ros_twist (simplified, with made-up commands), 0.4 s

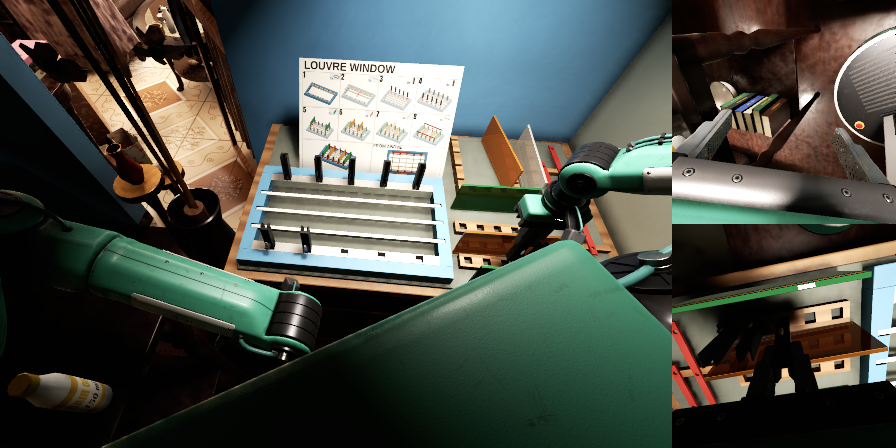R 282 -547 132, -1 0 -100, 49 87 0, 17. L 298 65 90, 16 46 -87, -66 -61 -44, 110. Base. Head -24 56. Camera 120 -32 712, 52 -22 -83, -40 -92 0

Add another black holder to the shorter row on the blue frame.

right_twist: {linear: {x: 0.024, y: 0.052, z: 0.237}, angular: {x: 0.00, y: 0.00, z: 0.00}}
right_gripper: {position: 0.000}
left_twist: {linear: {x: 0.000, y: 0.000, z: 0.000}, angular: {x: 0.00, y: 0.00, z: 0.00}}
left_gripper: {position: 0.110}
cmd_vel: {linear: {x: 0.000, y: 0.000}, angular: {z: 0.000}}
head: {pan: 0.00, tilt: 0.00}
